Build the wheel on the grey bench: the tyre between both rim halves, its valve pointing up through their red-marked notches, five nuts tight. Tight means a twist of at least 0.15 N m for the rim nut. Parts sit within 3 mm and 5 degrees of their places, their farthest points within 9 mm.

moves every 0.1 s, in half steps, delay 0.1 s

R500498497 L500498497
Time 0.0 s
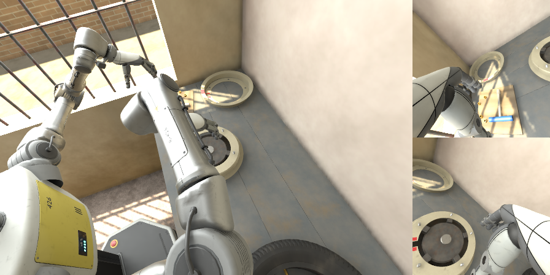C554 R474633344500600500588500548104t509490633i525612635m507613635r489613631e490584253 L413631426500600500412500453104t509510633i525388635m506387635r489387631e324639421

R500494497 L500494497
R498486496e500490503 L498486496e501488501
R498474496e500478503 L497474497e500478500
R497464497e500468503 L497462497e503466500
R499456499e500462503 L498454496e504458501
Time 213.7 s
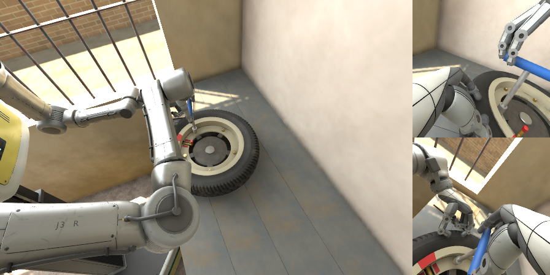C554 R463639385504600501488499599088t509495634i525589636m507608636r489594631e468597272 L452666396556558441427500431018t516473622i518425623m507453580r489456571e320641388

R487502499500504500500t496515501
R493502507500504500500t496515501
R506502508500504500500t496515501
R517502502500504500500t496515502
R512500492500504500500t496515502 Lt499504502
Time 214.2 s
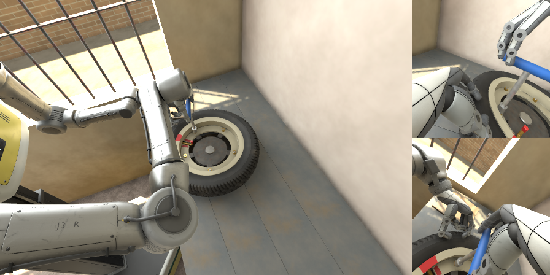C554 R463639386504600501492499600088t509494633i525589636m507607636r489594631e467598273 L452666396556558441427500431018t516473622i518425623m507453580r489456571e320641388

R501500487500504500500t496515502m500486500
R493504493t496515502m500485500
R493508502t496514501
R496506504t496514501
Rt496514501m500484500
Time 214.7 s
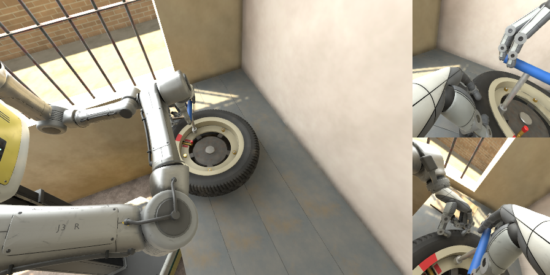C554 R463641385504600501494499600087t510495634i525589636m507608636r489594631e467600272 L452666396556558441427500431018t516473622i518425623m507453580r489456571e320641388

Rt496514502
Rt496515502
R499498499t496515502
R499502499t496515501
R499508499t497511501m500488500
R499506504t499504500m500496500
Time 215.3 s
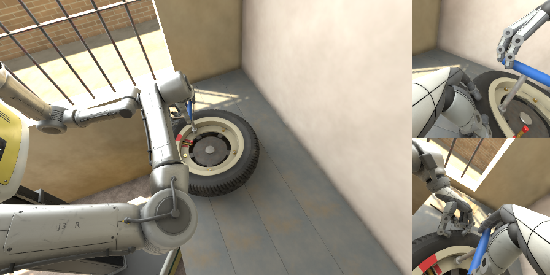C554 R463641385504600501494499600087t509495634i525589636m507608636r489594631e466600273 L452666396556558441427500431018t516473622i518425623m507453580r489456571e320641388

R498500509t500499500m500501500
Ri500501500r500501500
R499498501t500500501i500502500m500501500r500502500
Rt500500501m500501500
R504500498t500498500i500504500m500503500r500504500
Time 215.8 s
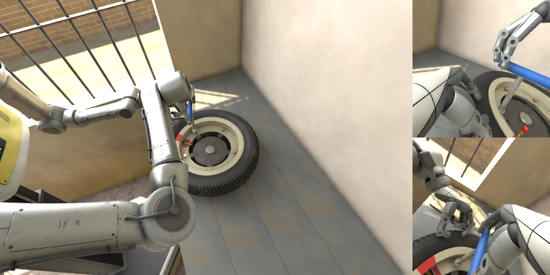C554 R463642387504600501494499600092t509492634i525590636m507610636r489596631e466600274 L452666396556558441427500431018t516473622i518425623m507453580r489456571e320641388

R520506499t499494498i500509500m500507498r500508500
R533510503t499490495i500515499m500510495r500514500
R525510526499500504500t499491495i500517499m500508495r500514499
R506506544499502507500i500518496m499504497r500513498
R487500529499510504500t500500499i500510497m499500500e493500529
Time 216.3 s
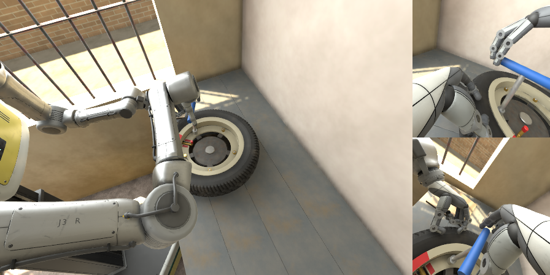C554 R468644391501600500494500600104t508482629i525611635m507620631r489612630e466598280 L452666396556559441427500431018t516473622i518425623m507453580r489456571e320641388

R469498504500518500500t500502501m500498501e489516503
R449498508501522499500t500503502m500498502
R443500529500524500500t500503502m500498502
R464500559500522500500m500498501
R498500579500522500500t500503501
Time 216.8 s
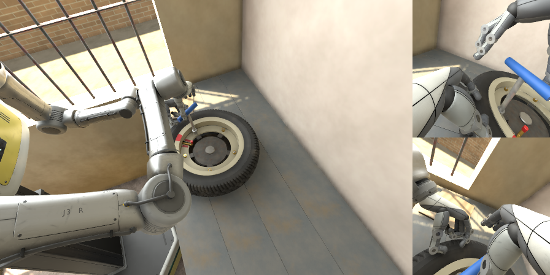C554 R457644397500600500512500599104t508483630i524613635m506618633r489618629e459603288 L452666396556559441427500431018t516473622i518425623m507453580r489456571e320641388

R541500571501524499500
R576500548501524499500t500503501
R592498503501522499500
R588496461501520499500
R554498427501514499500
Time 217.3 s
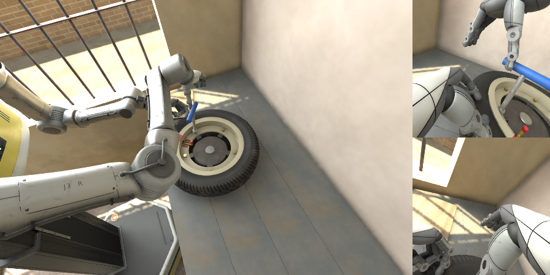C554 R475644407500600499534501594104t508487631i524613635m506617633r489618629e458600295 L452666396556558441427500431019t516474622i518425623m507453580r489456571e320641387

R509498416
R462500429t500499499e507526433
R432500456t500498499
R421500498t500497499
R427500538t500497499
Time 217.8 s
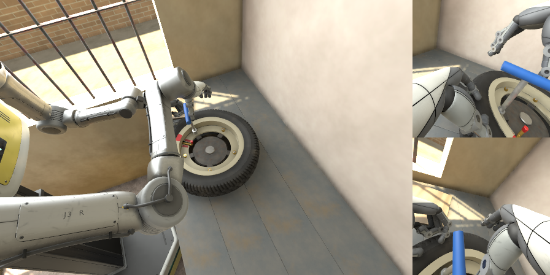C554 R466644393500600500537500593104t508487631i524613635m506617633r489618629e458607283 L452666396556559441427500431018t516473622i518425623m507453580r489456571e320641388

R459500571t500497499
R499500581
R542498563
R572496534
R580496490t500501501
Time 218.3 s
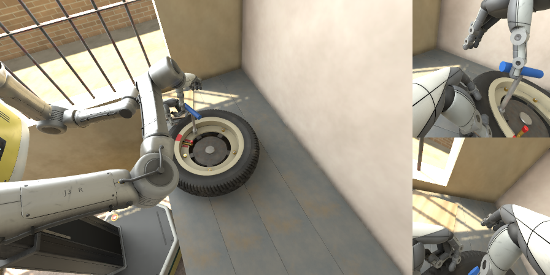C554 R466644410500600499536501593104t508483630i524613635m506617633r489618629e455601299 L452666396556558441427500431018t516473622i518425623m507453580r489456571e320641388

R569498452t500502501
R534498425e528510428
R492498417t500501500e521522418
R451500435e502530439
R424500468t500498499e486530474
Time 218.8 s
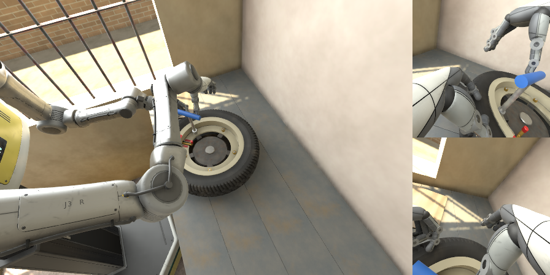C554 R475644395501600500537500593104t508487631i524613635m506617633r489618629e460605282 L452666396556558441427500431018t516473622i518425623m507453580r489456571e320641388

R421500514e477518519
R436500552t500498499
R473500576
R514498579
R553498554
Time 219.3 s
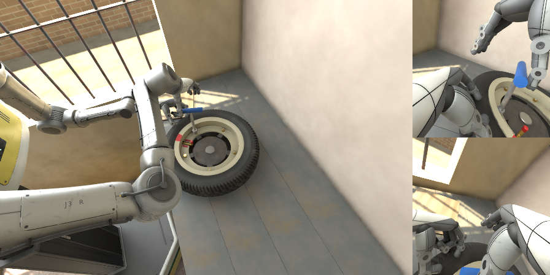C554 R461644405500600499536501593104t508484630i524613635m506617633r489618629e455604296 L452666396556558441427500431018t516473622i518425623m507453580r489456571e320641388

R577498520
R577496476t500501501
R558496440
R519498420e527514424
R478500420
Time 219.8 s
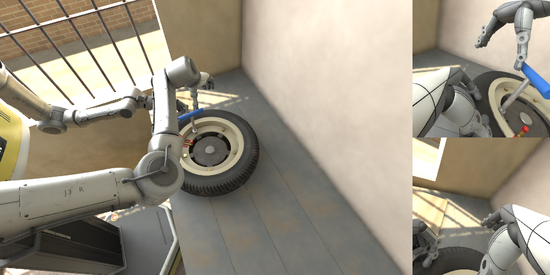C554 R477644400500600500537500593104t508486631i524613635m506617633r489618629e460602288 L452666396556558441427500431018t516474622i518425623m507453580r489456571e320641388

R441500446
R420500483
R425500528t500498499
R442500560t500498499
R474498563
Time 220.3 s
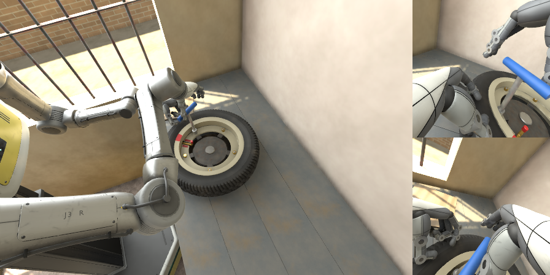C554 R462644397500600500536500593104t508485630i524613635m506617633r489618629e456608289 L452666396556559441427500431018t516473622i518425623m507453580r489456571e320641388

R498498550
R505498524
hold
Rt500501501
hold
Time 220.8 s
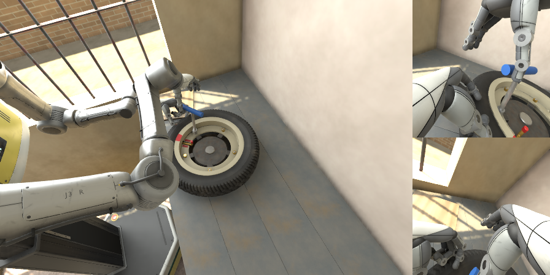C554 R460644406500600499536501593104t508484630i524613635m506617633r489618629e454606295 L452666396556558441427500431018t516473622i518425623m507453580r489456571e320641388

hold
Rt500501500
R504500501
R525500517t500501500 Lt499504501
R548498531
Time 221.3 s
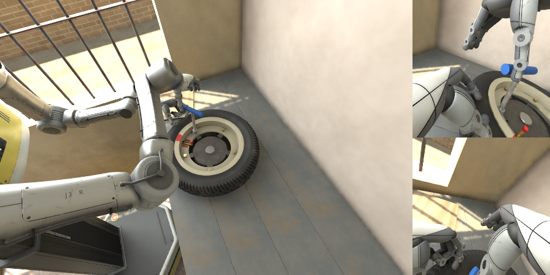C554 R464644409500600499536501593104t508484630i524613635m506617633r489618629e454605297 L452666396556558441427500431018t516473622i518425623m507453580r489456571e320641388

R564498516
R565498495t500501500
R543496488
hold
Rt500501500
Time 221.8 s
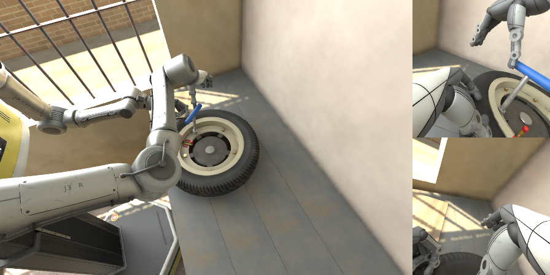C554 R474644410500600500537500593104t508485630i524613635m506617633r489618629e456600298 L452666396556558441427500431018t516473622i518425623m507453580r489456571e320641387

hold
R501500496
R479498502 Lt499504502
R455492507e493500510
R453476503500498500500
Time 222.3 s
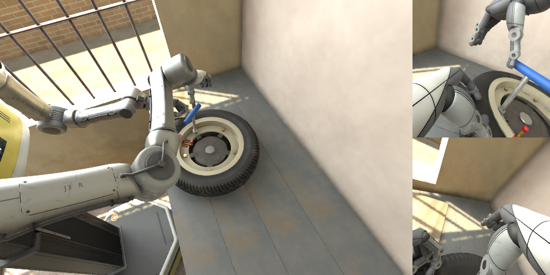C554 R468643411500600500537500593104t508486630i524613635m506617633r489618629e455601299 L452666396556558441427500431019t516474622i518425623m507453580r489456571e320641388

R466458490500502500500
R477462457500506500500
R484476426500508500500
R491488407500510500500
R492498405499510501500
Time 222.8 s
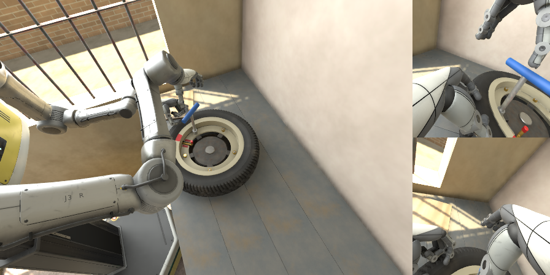C554 R464636397501600501543499590104t508486630i524613635m506617633r489618629e458605288 L452666396556558441427500431018t516474622i518425623m507453580r489456571e320641388

R493502428499508501500
R495502455499506501500
R498500479
hold
hold
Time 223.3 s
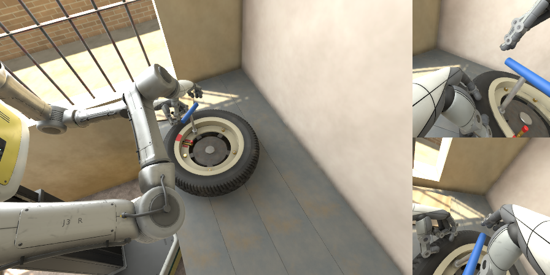C554 R463636387500600500547500588104t508486630i524613635m506617633r489618629e458609279 L452666396556558441427500431018t516473622i518425623m507453580r489456571e320641388

hold
R500512497500502500500e501500499
R500524497500504500500
R501528496
R500524497
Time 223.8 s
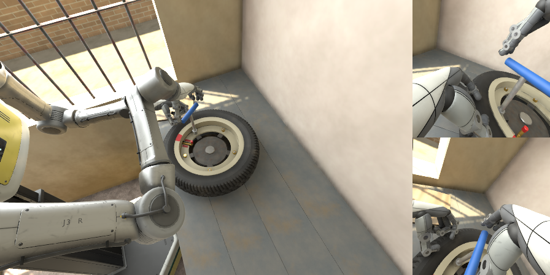C554 R463640386500600500548500588104t508486630i524613635m506617633r489618629e457610278 L452666396556558441427500431018t516473622i518425623m507453580r489456571e320641388

R500514497
R499504499
hold
Rt500502502i500496501m500497502r500496502
Rt501505503i500493501m500494503r500492502
Rt501508503i500491500m500491502r500489502
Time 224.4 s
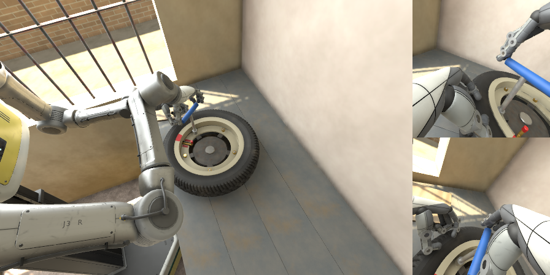C554 R463642386500600500548500588104t508486631i524608636m506615634r489615630e456611278 L452666396556558441427500431018t516473622i518425623m507453580r489456571e320641388

Rt501510502m500490501r499489501 Lt499503502
Rt501509501i501501498m500495500r499495500
Rt499495499i501502499m500501500r500496500
Rt500504501i500499500m500498500r500496500
Rt500512502i500494501m500496500
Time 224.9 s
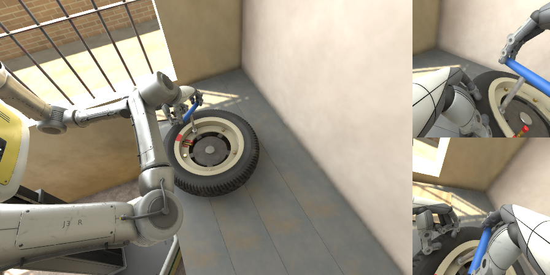C554 R463642386500600500548500588098t509491633i525602635m506609635r489602631e456611278 L452666396556558441427500431018t516473622i518425623m507453580r489456571e320641388

Rt501521502i499491501m500494500
Rt500518502i500492501m500492501
Rt499515501i500495500m500489501
R500500497t499513501i500497500m500487501
R498500496t499513501r500499500
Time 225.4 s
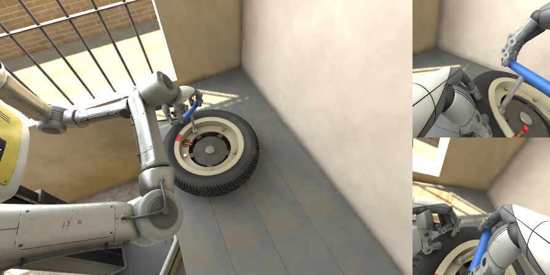C554 R463642386500600500548500588087t510499634i525592636m506612635r488600632e456611278 L452666396556558441427500431018t516473622i518425623m507453580r489456571e320641388

Rt499514501m500486501 Lt499504501
R498500496t499514501i500499500
R498502496t499514501
Rt498513501 Lt499504502
Rt498513501
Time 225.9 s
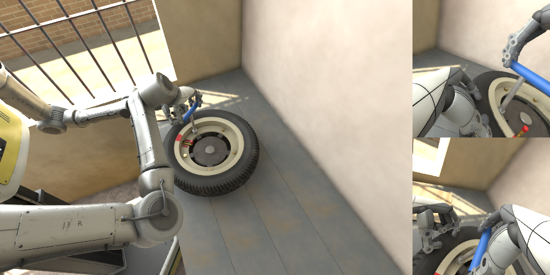C554 R463642386500600500548500588086t510499634i524591636m506612635r488599632e456611277 L452666396556558441427500431018t516473622i518425623m507453580r489456571e320641388

Rt498513501
Rt498514501r500499500
Rt498514501
R499492499t498514501 L498496496
R499474499t498513501 L498472496
R498450496500498500500t497513501 L502446489509508505500
R498428490500494500500t497513501 L502426477523522519500t501498499
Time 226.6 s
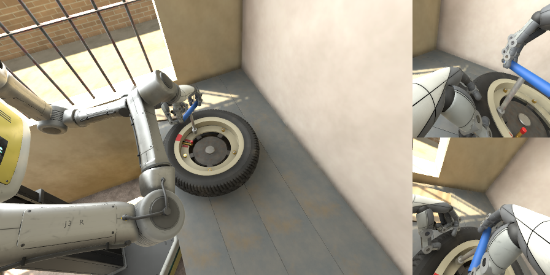C554 R463637386500600500548500588086t510499634i524591636m506612635r488599632e458610278 L453661395553561441426500433022t515477624i518425623m507453580r489456571e321641389

R500430476502476504500t497514501 L500430465539536528500
R505448456503448508500t497514501 L501448455549544532500t501497499
R512468440503430511500t497514501 L502466450558548532500
R514478434503424514500t497514501 L501470449562550527500
R512484434502424515500t497514501m501486501 L498472449563550523500
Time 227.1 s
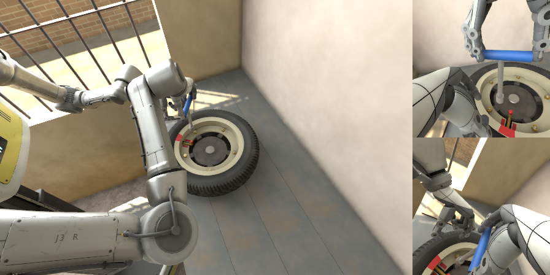C554 R464626374493600500501500600086t510499634i524591636m506612635r488599632e469597264 L451649385514593466406501466019t516474622i518425623m507453580r489456571e339632412

R509486437499424516500t497514501 L495474449566550517500
R508486447499434513500t496514500 L492474447567550510500
R506488462499452510500t496514500m501488500 L492476447567550504500
R500492476497470506500t496515500m501485500 L491478445566550499500
R494494492499486504500t496515501i501513500m502491500 L489480444568550494500e573470510
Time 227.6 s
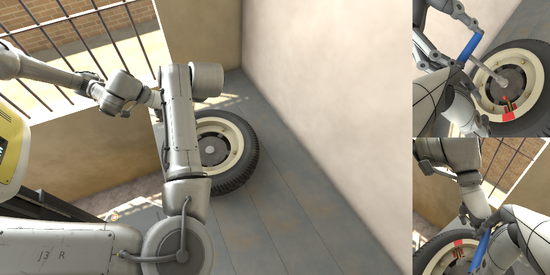C554 R467623362485599494452499587082t510498634i524582636m507611635r488599632e475586259 L449644374505597525401502512018t516474622i517425623m507453580r489456571e360624420

Rt496509501i501517500m500491501 L488480445566550487500
Rt496505500i501512499m500492500 L487482450566550482500
Rt496505500i500503499m500490500 L484486453563550476500r500500501
Rt496511501i500495500m500487501 L483488454558548469500
Rt496516501i500494500 L483488457554548462500e512476522
